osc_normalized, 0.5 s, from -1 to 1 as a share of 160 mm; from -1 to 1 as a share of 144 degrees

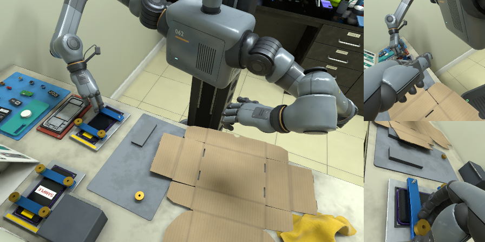R 424 -234 870, -1 0 -100, 43 90 0, 26, tips 16 25 123, 25 67 125, 6 68 125, -13 42 57. L 297 287 1003, -20 -11 -97, -12 99 -9, 0, tips 67 -95 79, 27 -81 105, 6 -85 111, -16 -79 106. Camera 755 350 1516, -55 -33 -77, -57 82 5

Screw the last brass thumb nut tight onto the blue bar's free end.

[0.079, 0.163, 0.282, 0.000, -0.001, 0.120, 0.14, 0.007, -0.041, 0.000, 0.008, 0.049, 0.000, 0.000, 0.046, -0.002, 0.001, -0.004, 0.060, 0.000, 0.000, 0.000, 0.000, 0.000, 0.000, 1.00, 0.000, 0.000, 0.000, 0.000, 0.000, 0.000, 0.000, 0.000, 0.000, 0.000, 0.000, 0.000]
